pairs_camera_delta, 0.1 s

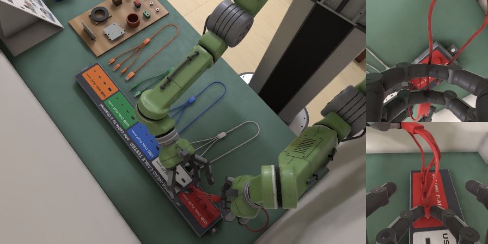R 30 182 901, 43 87 24, -81 49 -31, 87, tips 18 -46 147, 18 57 147, -18 10 147, -18 -9 147. L 118 205 839, -24 34 91, -11 92 -37, 0, tips 18 7 132, 18 -4 132, -18 -6 132, -18 6 132. Base. Camera 980, 6 -36 -93

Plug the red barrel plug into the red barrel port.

R: position x=+2 y=+3 z=+2 rotation rx=-1.4 ry=+3.7 rz=-1.6 grip=+1 thumb thumb_x=+0 thumb_y=-1 thumb_z=+0 index index_x=+0 index_y=+0 index_z=+0 middle middle_x=+0 middle_y=-16 middle_z=-7 ring ring_x=+0 ring_y=+15 ring_z=-7 | L: position x=+15 y=+5 z=+4 rotation rx=+0.1 ry=+0.2 rz=-0.1 thumb thumb_x=+0 thumb_y=-28 thumb_z=-28 index index_x=+0 index_y=+37 index_z=-43 middle middle_x=+0 middle_y=+39 middle_z=-43 ring ring_x=+0 ring_y=-38 ring_z=-43 | base forward=+0 left=+0 turn_left=+0.0
